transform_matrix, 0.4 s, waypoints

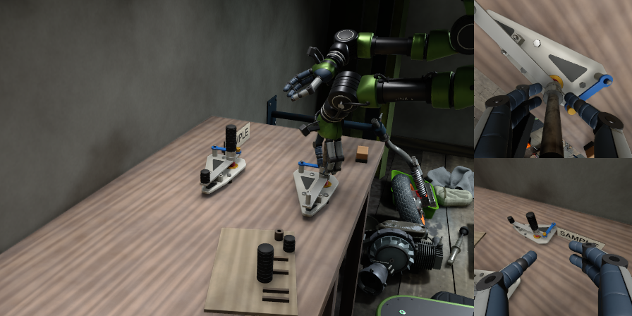R 577 -134 212, 75 33 -57, 40 -91 0, 49, tips 0 -34 145, 12 33 146, -12 33 146. L 450 63 76, -1 1 -100, 54 -84 -1, 34, tips 0 26 145, 12 -25 147, -12 -25 147. Base. Camera 396 1188 596, 24 -88 -41, -97 -26 0
right matrix: 0.524 0.405 0.750 0.577 0.232 -0.915 0.332 -0.134 0.820 0.000 -0.573 0.212; gripper: 0.049; thumb: 0.000 -0.034 0.145; index: 0.012 0.033 0.146; middle: -0.012 0.033 0.146
left matrix: 0.838 0.545 -0.015 0.450 0.545 -0.838 0.007 0.063 -0.009 -0.014 -1.000 0.076; gripper: 0.034; thumb: 0.000 0.026 0.145; index: 0.012 -0.025 0.147; middle: -0.012 -0.025 0.147
base: 0.000 0.000 0.000

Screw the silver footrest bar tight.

right matrix: 0.525 0.404 0.749 0.577 0.232 -0.915 0.331 -0.134 0.819 0.000 -0.574 0.212; gripper: 0.050; index: 0.012 0.033 0.147
left matrix: 0.528 0.849 0.003 0.452 0.849 -0.528 0.002 0.062 0.003 0.002 -1.000 0.076; thumb: 0.000 0.027 0.145
